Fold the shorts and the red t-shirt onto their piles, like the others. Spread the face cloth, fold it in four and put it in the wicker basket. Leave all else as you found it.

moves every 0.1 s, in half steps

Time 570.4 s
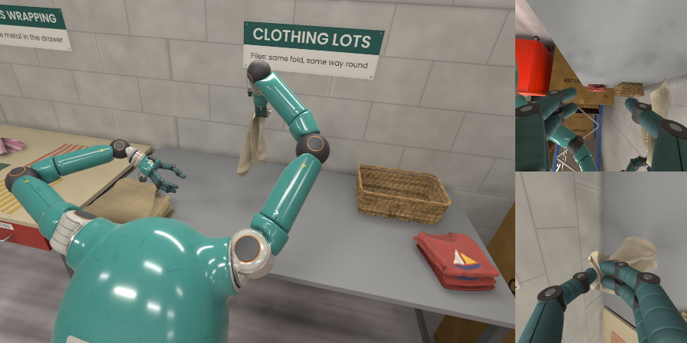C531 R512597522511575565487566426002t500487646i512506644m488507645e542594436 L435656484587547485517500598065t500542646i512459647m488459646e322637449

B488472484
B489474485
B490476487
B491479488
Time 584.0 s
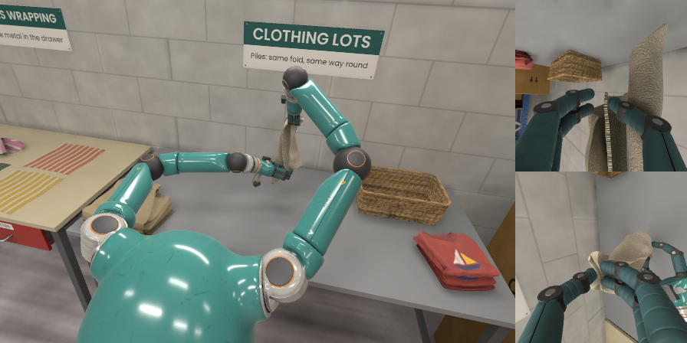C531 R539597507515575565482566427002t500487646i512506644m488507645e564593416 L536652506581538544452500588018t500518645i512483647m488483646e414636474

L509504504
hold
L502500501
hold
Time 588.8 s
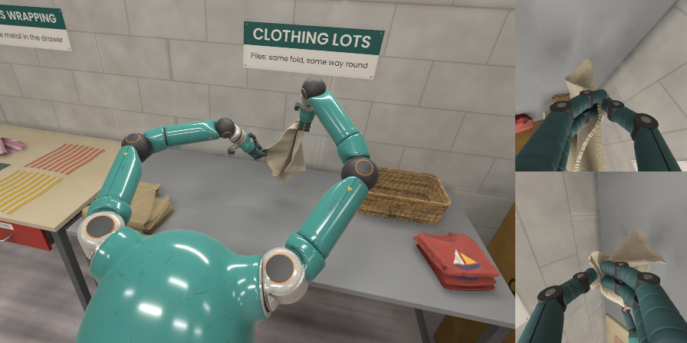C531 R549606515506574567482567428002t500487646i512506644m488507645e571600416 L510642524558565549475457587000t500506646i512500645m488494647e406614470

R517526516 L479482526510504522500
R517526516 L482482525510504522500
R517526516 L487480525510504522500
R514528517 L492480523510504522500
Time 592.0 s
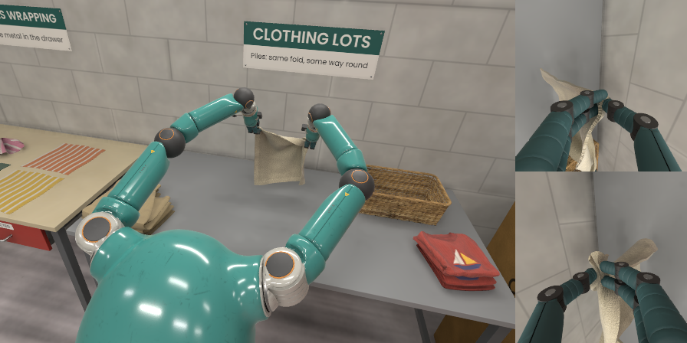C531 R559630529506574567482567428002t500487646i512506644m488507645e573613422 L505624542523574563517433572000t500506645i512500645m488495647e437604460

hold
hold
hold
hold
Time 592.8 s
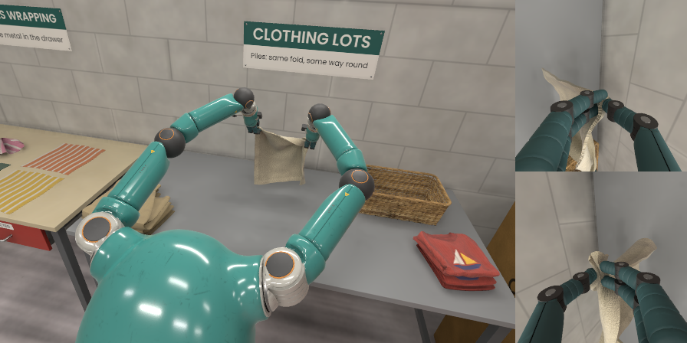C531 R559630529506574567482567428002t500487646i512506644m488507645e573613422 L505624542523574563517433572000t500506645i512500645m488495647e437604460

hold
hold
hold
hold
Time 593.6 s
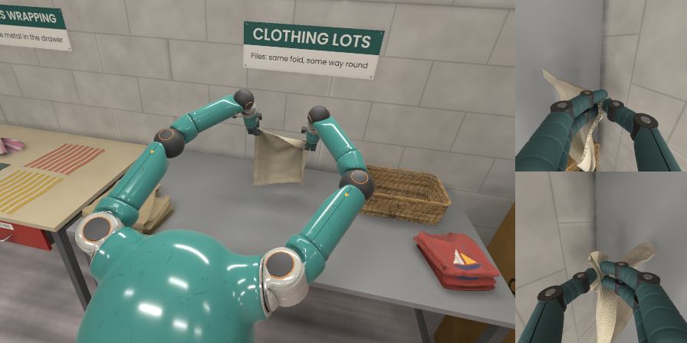C531 R560632529507574567490567427002t500487646i512506644m488507645e573613422 L505626542523574563517433572000t500506645i512500645m488495647e436605461

R504526502498490486500 L497514501
R505526502498488486500 L497514501
R503524503498488486500 L500516500
R504524502498490486500 L498516499
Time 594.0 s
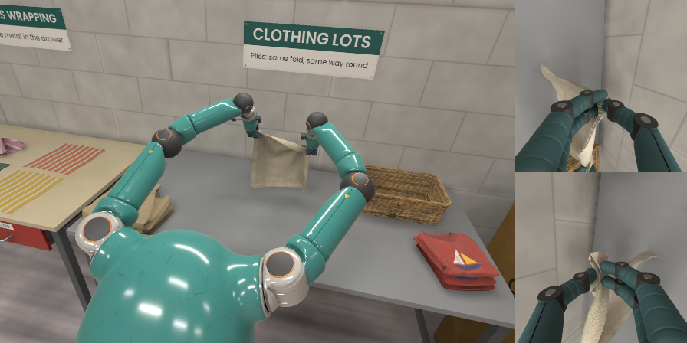C531 R561638530510574566503566425002t500487646i512506644m488507645e574615422 L505629542523574563517433572000t500506645i512500645m488495647e434606462

R504522502498490486500 L498514499
R504518502499492488500 L497510501
R502514501499494493500 L499508502
R502510501498496495500
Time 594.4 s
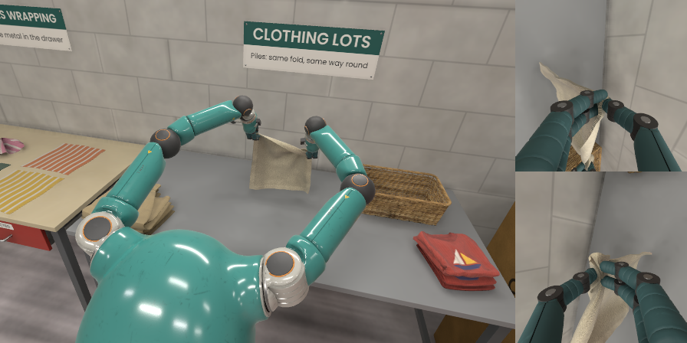C531 R561642530512574566512565425002t500487646i512506644m488506645e574617422 L505631542523574563517433572000t500506645i512500645m488495647e432607463

R502504501500498496500 L498502499
Rm500482491
hold
hold
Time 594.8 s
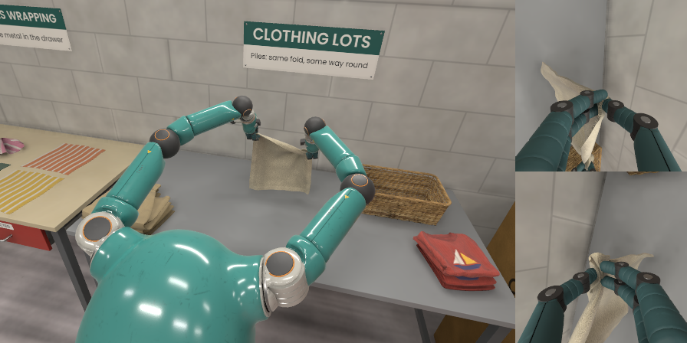C531 R562642530513574566513564425002t500487646i512506644m488506645e574617422 L504631542523574563517433572000t500506645i512500645m488495647e432607463

hold
hold
hold
hold
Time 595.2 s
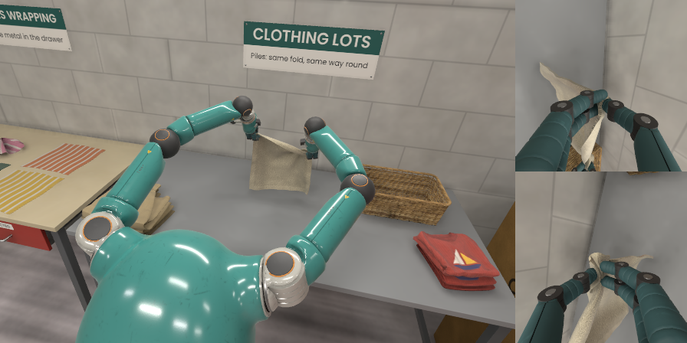C531 R562642530513574566513564425002t500487646i512506644m488506645e574617422 L504631542523574563517433572000t500506645i512500645m488495647e432607463

hold
hold
hold
hold
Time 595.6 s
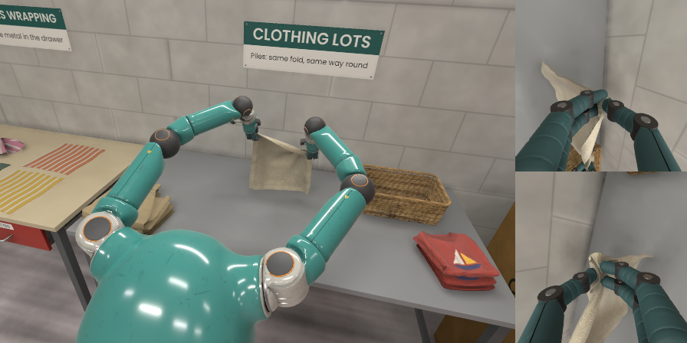C531 R562642530513574566513564425002t500487646i512506644m488506645e574617422 L504631542523574563517433572000t500506645i512500645m488495647e432607463

hold
hold
hold
hold
hold
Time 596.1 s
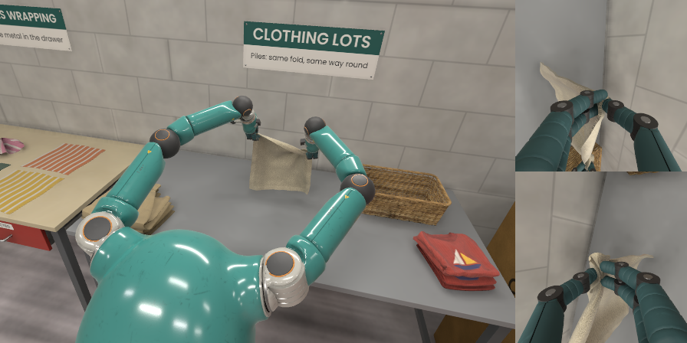C531 R562642530513574566513564425002t500487646i512506644m488506645e574617422 L504631542523574563517433572000t500506645i512500645m488495647e432607463

hold
hold
R495506491 L496508489
R492512479 L492516479
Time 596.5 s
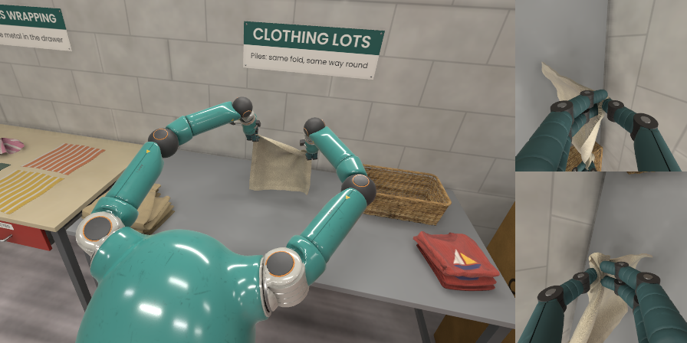C531 R561643529513574566513564425002t500487646i512506644m488506645e575617421 L504633541523574563517433572000t500506645i512500645m488495647e431606464

R488520468 L486524467
R487524461 L484532458
R486528458 L483536455
R484528458 L485538456e457494502
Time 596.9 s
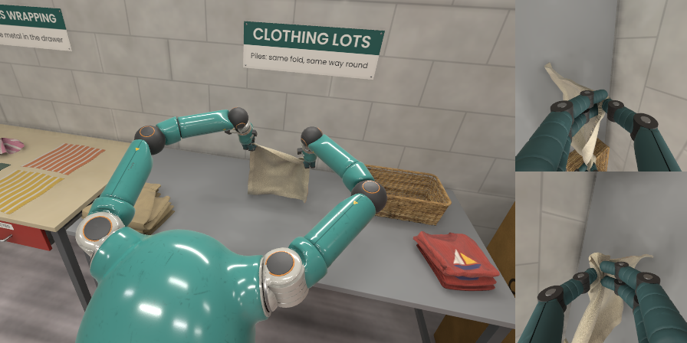C531 R558648520513574566513565425002t500487646i512506644m488506645e581618416 L501639532523574564517432572000t500506645i512500645m488495647e420605466

R484530458e522500471 L485538456e464494501
R487532457 L486538454e469496501
R488528459 L488536455
R488534459 L487540457
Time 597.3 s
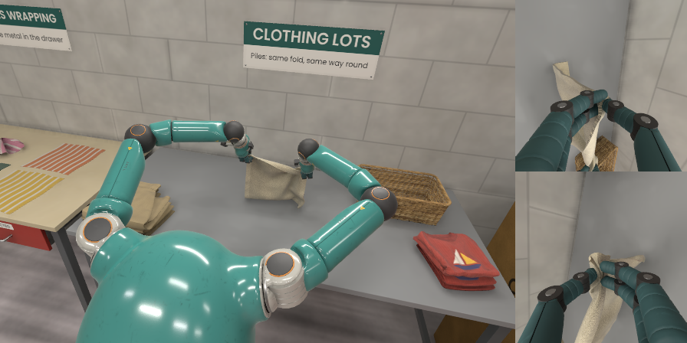C531 R555655511513574566513565425002t500487646i512506644m488506645e585619410 L498648522523574564517432572000t500506645i512500645m488495647e412605466

R487534461 L486540458
R487536461 L488540459
R488534459 L489542457
R488536459499498502500 L489542457
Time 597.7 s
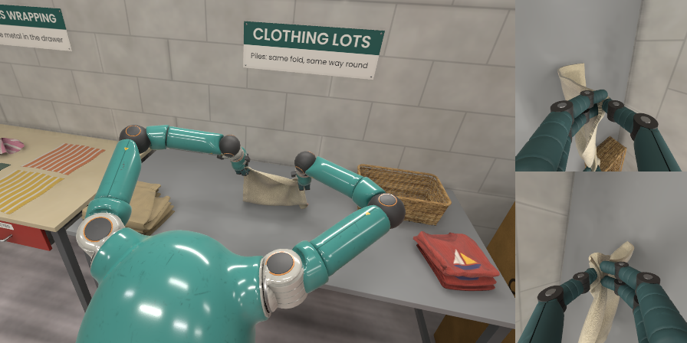C531 R552663502513574566513565425002t500487646i512506644m488506645e589621405 L495657512523574564517433572000t500506645i512500645m488495647e408606467

R490536460 L489542457
R489534462 L489542457
R489534462e511504481 L488542459497500501500
R489536462499502502500e507500485 L488542459
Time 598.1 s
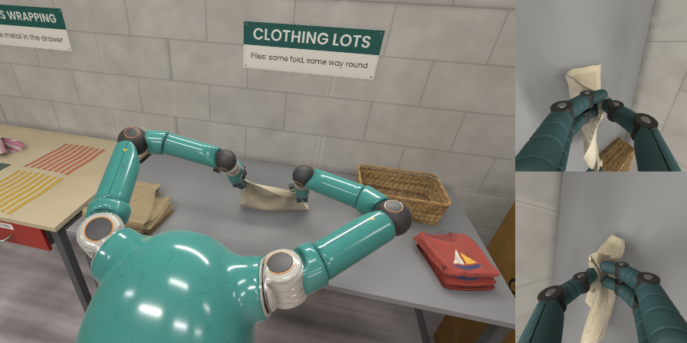C531 R550671494512574566513565425002t500487646i512506644m488506645e592622400 L492666503522574563517433572000t500506645i512500645m488495647e406608468

R489536462498504504500 L488542459
R489536462498502505500 L488542459497500501500
R489536462499502506500 L488542459e503510503
R489534462500504504500 L490542458e505506502
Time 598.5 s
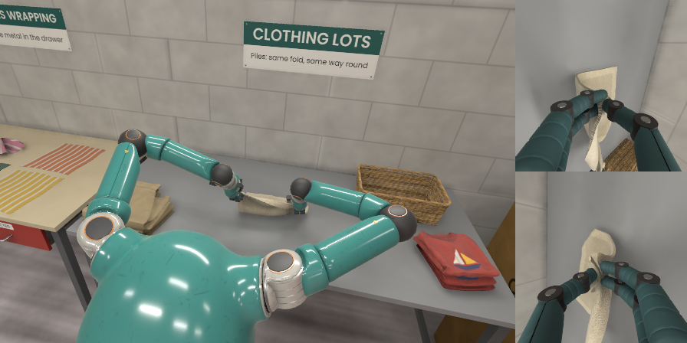C531 R547679485511575565509565424002t500487646i512506644m488506645e594624397 L489676494522575562517434573000t500506645i512501645m488495647e405610469

R489534462498504504500 L490542458
R489536462500502504500 L488542459497500501500
R489536462499502506500 L488544459
R491536463499504506500 L490544460
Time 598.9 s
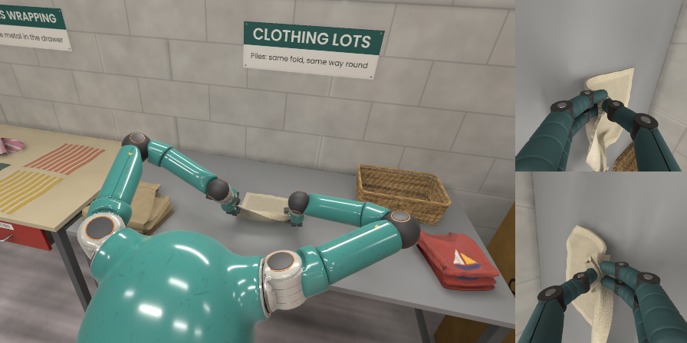C531 R545687477510576565504565424002t500487646i512506644m488506645e596627394 L487685485522576562518435574000t500506645i512501645m488495647e407614470

R491536463500504504500 L490542460
R491536463498502504500 L489542462497500501500e515516505
R491532467498502504500 L492538465
R492526474500502504500 L494532471
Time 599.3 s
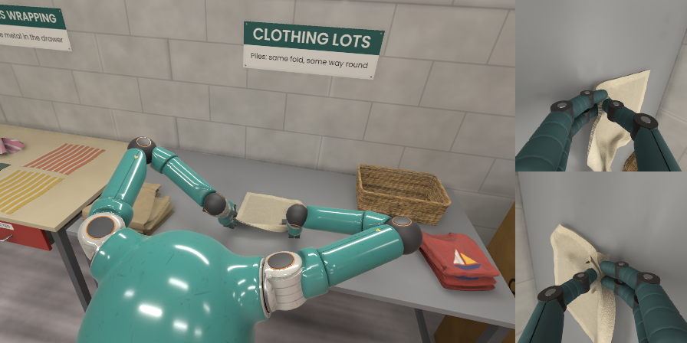C531 R543694469509576564501564423002t500487646i512506644m488507645e597630392 L485694477522576561518435574000t500506645i512501645m488495647e410618471

R496520480500502504500 L495526478
R496516485 L494518484
L497508492
hold
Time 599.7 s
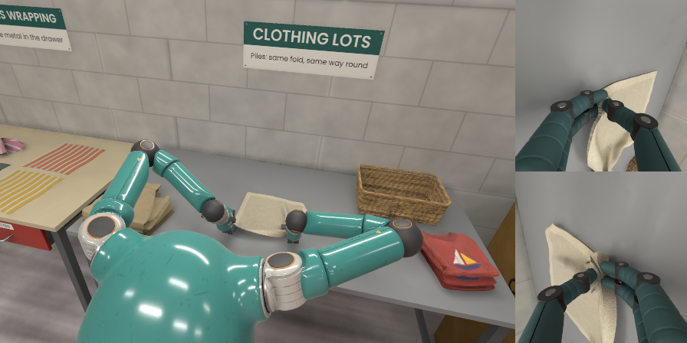C531 R542697467508576564499564423002t500487646i512506644m488507645e597631391 L484697474522576561518435574000t500506645i512501645m488495647e412621472

R500500500
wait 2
R502500501493500501500
R502500501487500500500e493488510
R501498503480500500500
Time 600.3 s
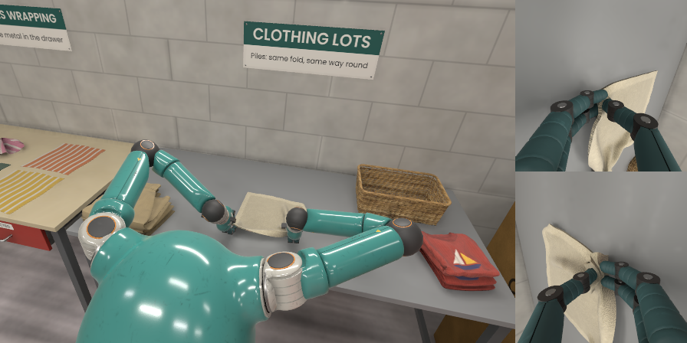C531 R542697467508580560499560420002t500487646i512506644m488507645e597630392 L484697474522576561518436574000t500506645i512501645m488495647e412621472

R503498503475498502500
R503498503472498503500
R503498503472498503500
R502498505472498503500
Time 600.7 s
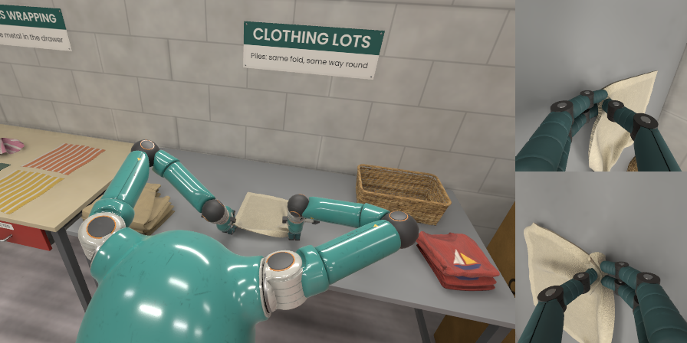C531 R543697467506590543500543410002t500488646i512507645m488507646e595628395 L484697474522576561518436574000t500506645i512501645m488495647e412621472

R502498505472498503500
R503500503472498503500
R503502503472498503500e485492528
R505506504472498503500
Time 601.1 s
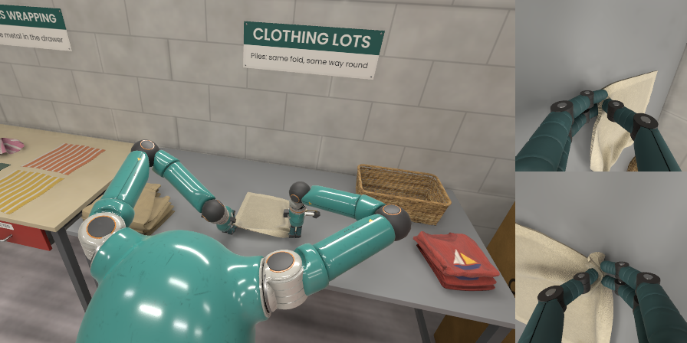C531 R543697467503597523500523403002t500488645i512507645m488507646e592626401 L484697474522576561518436574000t500506645i512501645m488495647e412621472

R504508506472498503500
R502508505475498502500
R501508503479498502500
R501506503486498502500
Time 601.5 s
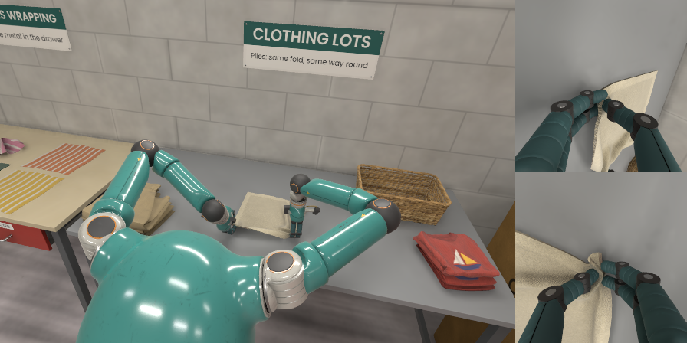C531 R543699468501600505502505400001t500489645i512508645m488507646e589627408 L484697474522576561518436574000t500506645i512501645m488495647e412621472

R501506503490500502500
R500504500496500500500
R500502500498500499500t500525486
hold
